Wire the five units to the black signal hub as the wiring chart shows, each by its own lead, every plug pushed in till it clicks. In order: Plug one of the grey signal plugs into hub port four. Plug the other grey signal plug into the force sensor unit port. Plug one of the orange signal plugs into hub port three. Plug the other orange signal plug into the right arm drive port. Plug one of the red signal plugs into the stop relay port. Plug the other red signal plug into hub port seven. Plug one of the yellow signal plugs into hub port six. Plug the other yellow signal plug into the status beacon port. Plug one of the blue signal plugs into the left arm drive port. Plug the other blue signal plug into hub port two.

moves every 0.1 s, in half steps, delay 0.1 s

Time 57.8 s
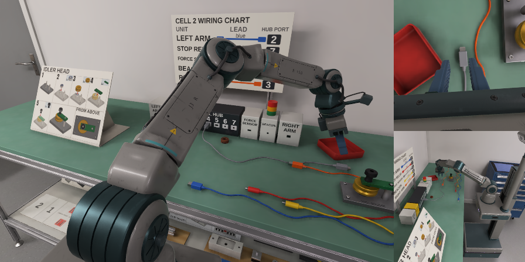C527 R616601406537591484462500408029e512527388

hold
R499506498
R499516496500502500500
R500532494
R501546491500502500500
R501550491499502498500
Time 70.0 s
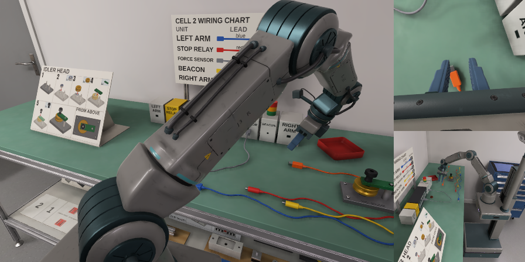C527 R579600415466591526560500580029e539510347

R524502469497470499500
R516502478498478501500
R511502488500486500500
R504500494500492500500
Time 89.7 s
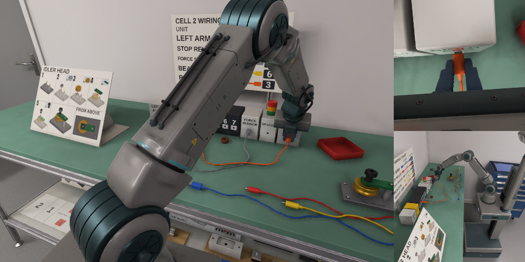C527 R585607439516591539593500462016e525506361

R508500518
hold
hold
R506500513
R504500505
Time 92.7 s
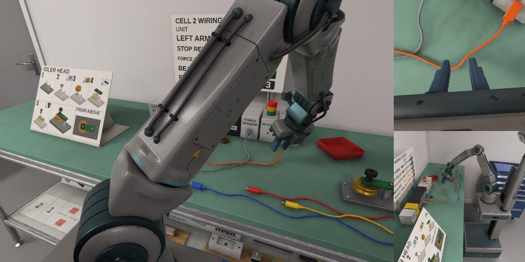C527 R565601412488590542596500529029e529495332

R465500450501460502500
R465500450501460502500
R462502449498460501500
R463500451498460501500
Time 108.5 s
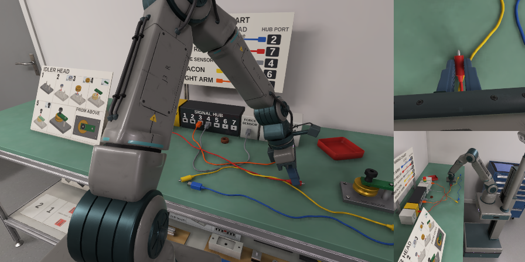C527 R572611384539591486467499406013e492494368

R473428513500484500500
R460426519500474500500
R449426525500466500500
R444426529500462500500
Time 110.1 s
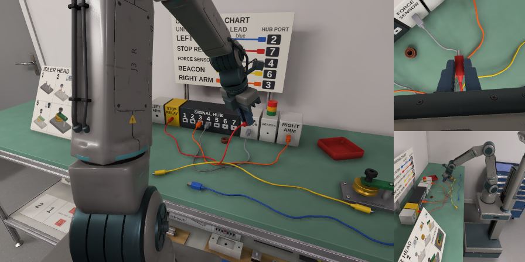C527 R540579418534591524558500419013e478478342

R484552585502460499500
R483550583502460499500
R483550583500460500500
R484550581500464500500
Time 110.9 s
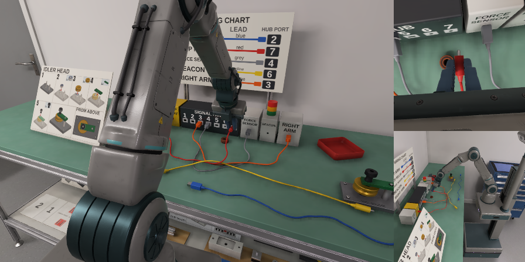C527 R533600450518591537591499458013e493492366

R499526511501496502500
R499514503
R502504499500500500500
hold
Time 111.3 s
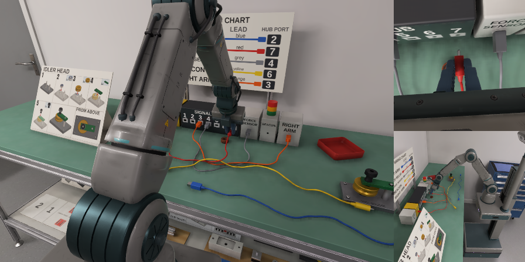C527 R533606453515591538593500462013e496496369

hold
R499500498
hold
R501500502
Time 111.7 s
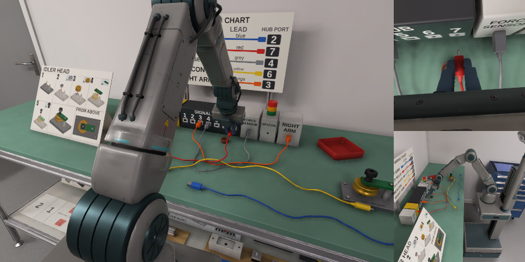C527 R533606453516591538592500462013e496496369

R502500506
R505500509
R505500509
R505500509
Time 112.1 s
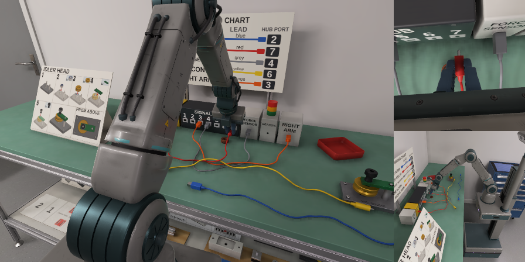C527 R533606454516591538592500462013e496496370

R505498509
R506498511
R506500511
R504500511
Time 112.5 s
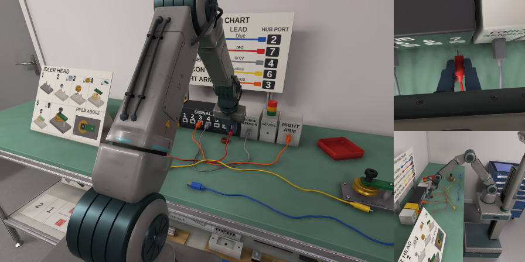C527 R534606456516591538592500462013e496497371

R503500510
R503500510
R506500511
R506500511
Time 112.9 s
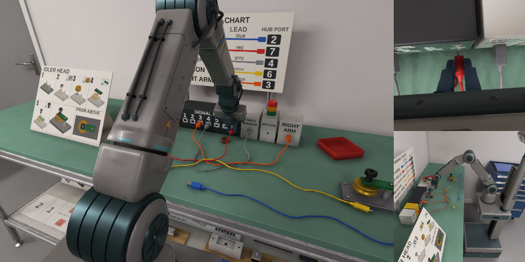C527 R535606458516591538592500462013e497499372

R506500511502500499500
R506500513
R507500516504500499500
R508500518
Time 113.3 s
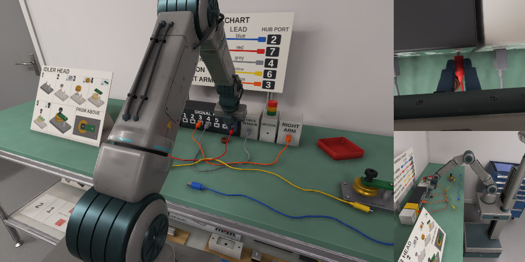C527 R536606459516591538593500462013e497500373

R509498520506500498500
R509498522
R509498522
hold
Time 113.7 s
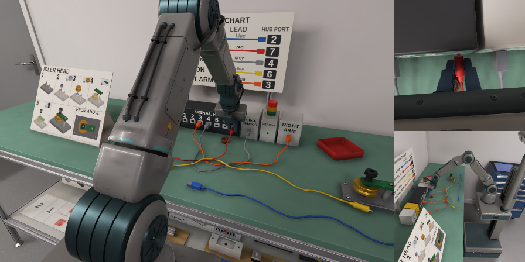C527 R536607460515591538593500462014e498500374

hold
R507496516511500494500
R507496515515500493500
R506494513515500493500
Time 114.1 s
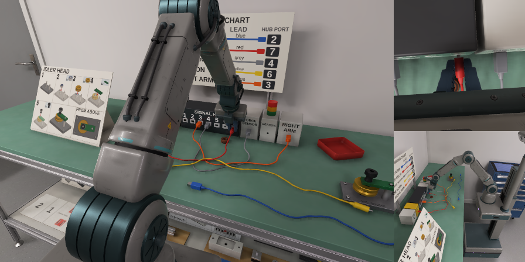C527 R536607460516590539593500462014e498500374

R506494513513500494500
R507494515
R507494516
R508494518
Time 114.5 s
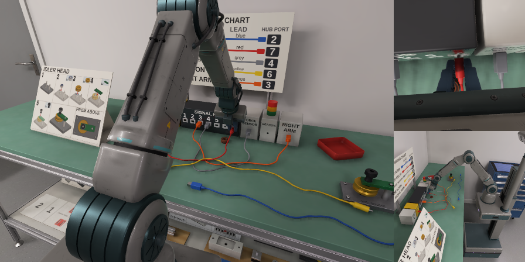C527 R536607461518588543592500462013e497499373

hold
hold
R507496516
hold
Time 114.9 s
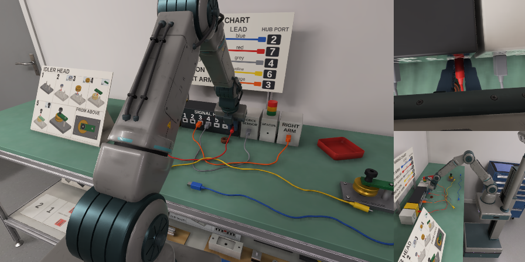C527 R537606462518588543592500462013e497499373

R504498505506500498500
R500498500
R499498496
R498498494
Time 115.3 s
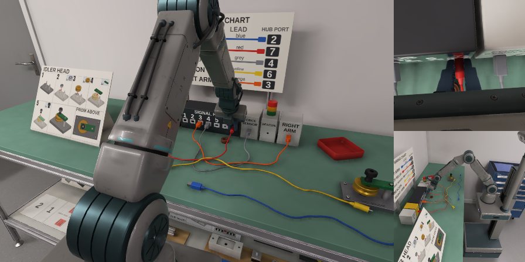C527 R537606461519587545592500462013e497499373

R498498492
hold
hold
R499498498500500500500
hold
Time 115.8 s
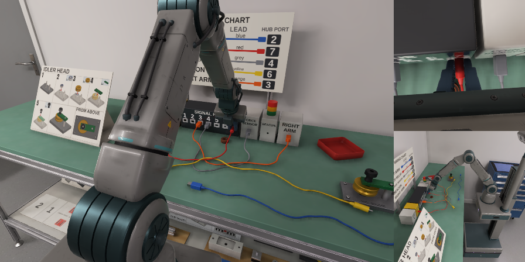C527 R537606461519587546592500462013e497499372

hold
hold
R500500500
hold
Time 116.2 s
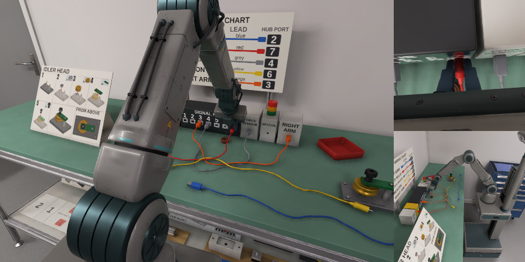C527 R537606461519586546592500462013e497499372

hold
hold
R500500500500500500515
hold
hold
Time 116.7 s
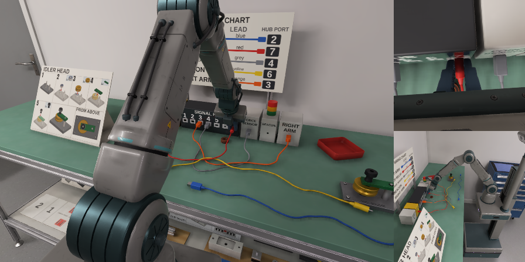C527 R537606461519587546592500462013e497499372

hold
R499498498
R498492492
R494484487498500501500
R487474481498496501500
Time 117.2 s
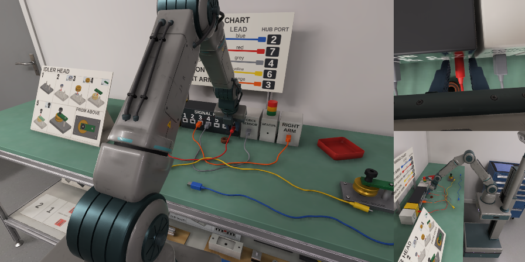C527 R536606461519587546592500462028e497498372

R479472475498490501500
R469476470498480501500
R459486465498470501500
R450492464498464501500
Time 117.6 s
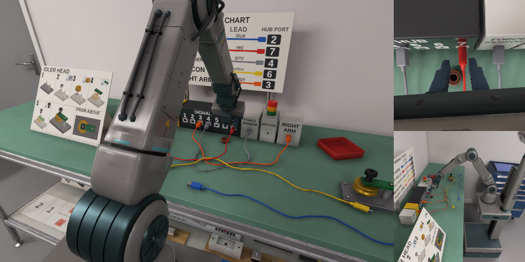C527 R532600456516587546595500469028e497493366

R445496461498462501500
R443498460498460501500
R442500458498458501500
R442502456498458501500
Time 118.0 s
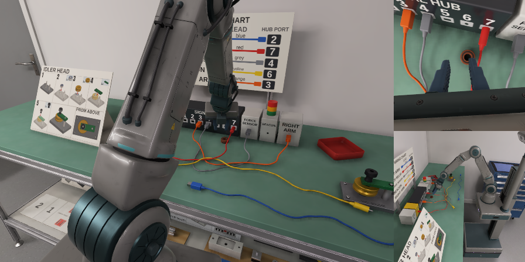C527 R521599448503588548600499495028e503489356

R437502455496460501500
R435502454496460501500
R435502454498458501500
R442502456498458501500
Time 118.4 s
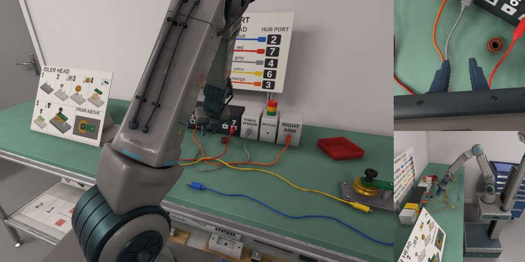C527 R509599439489588546597500524028e509488348

R447502460498460501500
R457502470498460501500
R467502475498460501500
R478502484497460499500
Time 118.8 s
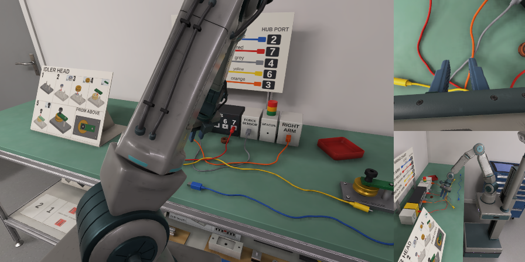C527 R497599431477589540586500551028e514488343

R483502487497460499500
R486502490497458499500
R488502489498458501500
R488500489497460499500
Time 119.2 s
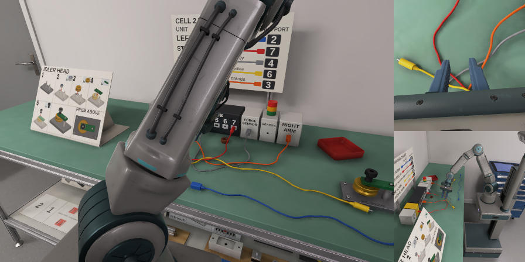C527 R493600428467590530567500574028e520492343

R487500487497460499500
R487500487497460499500
R488502489497460499500
R485502486499460498500
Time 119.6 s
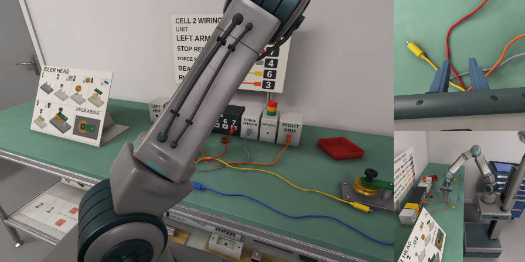C527 R491600425461590518543500590028e526496344

R479502482499460498500
R473500475499460498500
R465500469497460499500
R456502462500458500500
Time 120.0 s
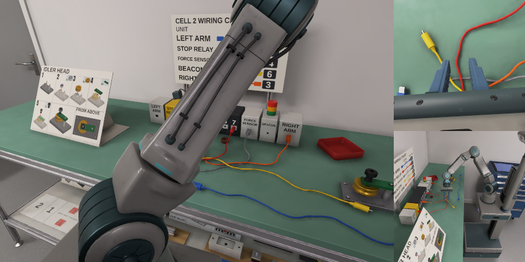C527 R487600422458591506516500599028e528499346

R453502459500460500500
R455502460499462498500
R459502465499466498500
R469502474500476500500
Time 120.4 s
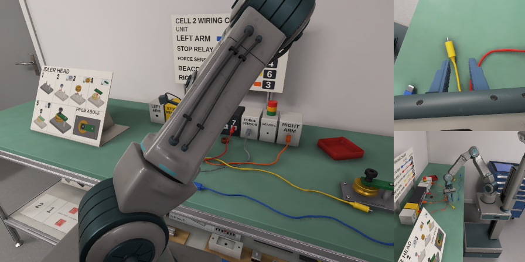C527 R478600414459591494487500599028e527500348

R480500483500484500500
R491498492
hold
hold
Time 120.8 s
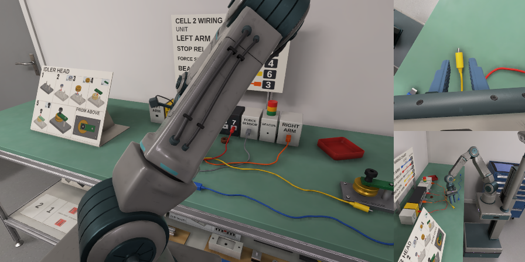C527 R473600410461591489474500597028e527499349

hold
R497512499
R495524497
R492542496
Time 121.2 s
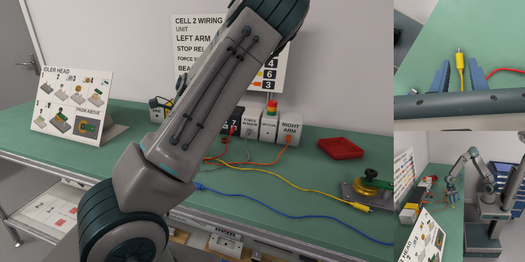C527 R473602410461591489474500597028e527500350

R492552496
R493552498
R496544499
R497532499
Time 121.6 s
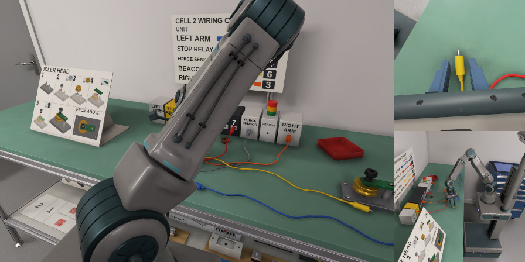C527 R472612409460591489474500597028e528504355

R499520498
R502508499
hold
hold
R502502499498500501471
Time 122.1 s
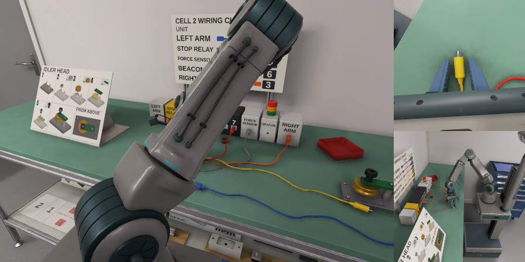C527 R471615409460591490474500597028e528506357

R499496498
hold
R499494498
R500490500
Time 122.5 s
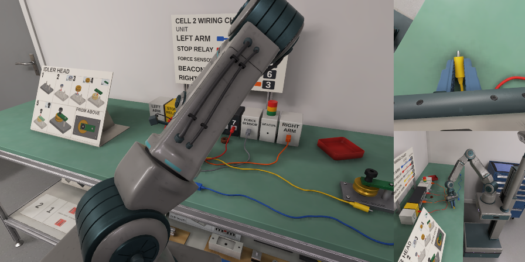C527 R471614409460591489474500597013e529506357

R501478502
R495462504502502499500
R490452508500506500500
R478452516500514500500
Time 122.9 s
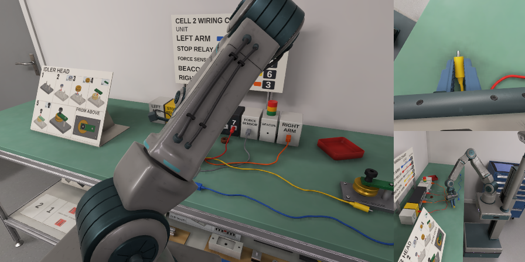C527 R471610409460591489475500597013e528503354

R464460526500522500500
R449472536500530500500
R438482543500536500500
R436488548500538500500
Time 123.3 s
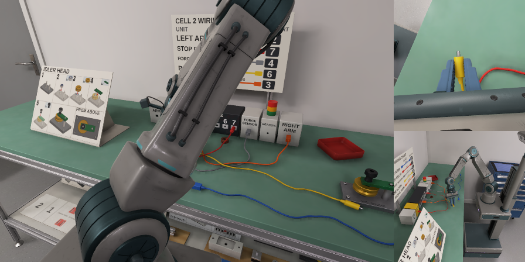C527 R464602414459591495489501599013e521498354

R436488548502540499500
R437486546503540501500
R439486545503540501500
R455490542500540500500
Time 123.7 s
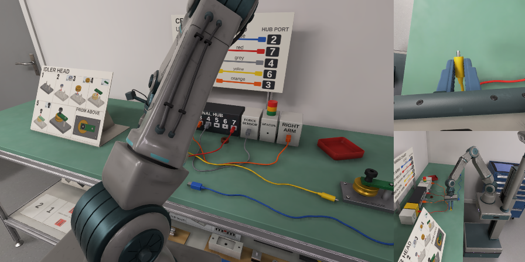C527 R451599424460591507517500599013e510494359

R472494536500538500500
R503500528500538500500
R530506522500540500500
R552508517500540500500
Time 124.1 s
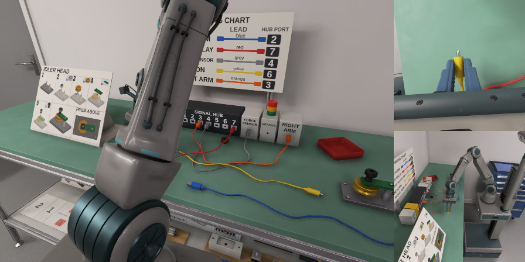C527 R445598431463591517543501590013e500491360

R561510512502538499500
R565508512502538499500
R566506516500540500500
R569502519500540500500
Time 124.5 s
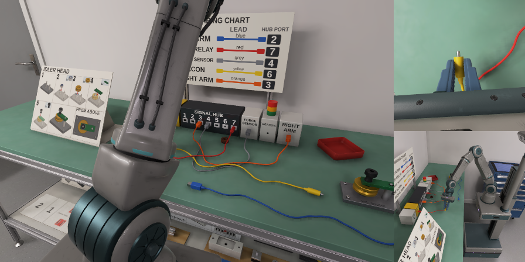C527 R456600435469591527567500574013e498488357

R572498521499540498500
R574496520499538498500
R576496521500538500500
R583496523502540499500
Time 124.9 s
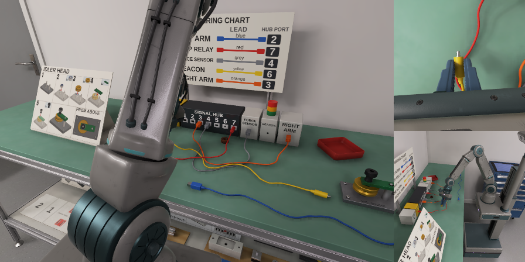C527 R471600439478591534585501553013e497487355

R588496524502540499500
R586496525499540498500
R588498526499538498500
R586498527500538500500
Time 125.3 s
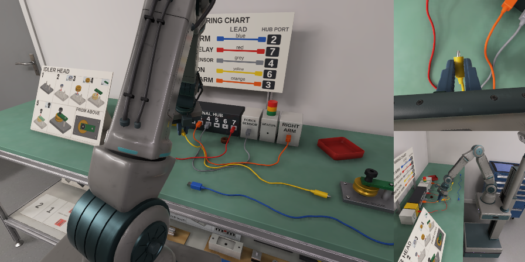C527 R488599444489591539596500527013e496487355

R586498525502540499500
R581498524502540499500
R573500525499538498500
R569502526500538500500
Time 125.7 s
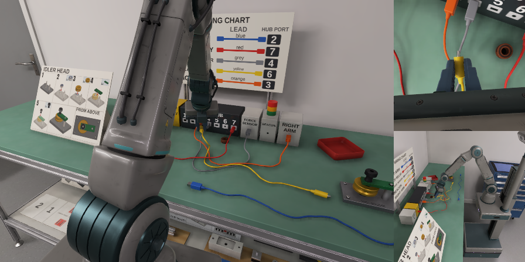C527 R506599449500591541600500499013e495488359

R566504527500538500500
R558510523502536499500
R549516520501530497500
R535524516499522498500
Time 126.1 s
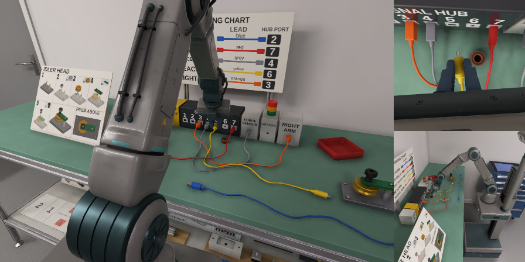C527 R520600454511591539596500472013e493492365

R523528512500512500500
R511526507500506500500
R505518503
hold
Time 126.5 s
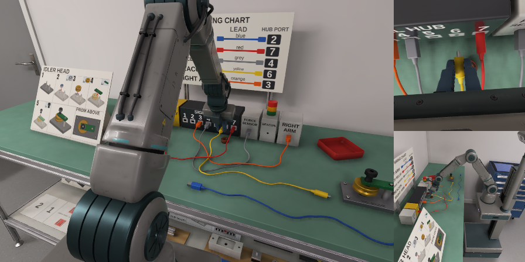C527 R525606457516591537592500462014e492496371

hold
hold
hold
hold
R501502504
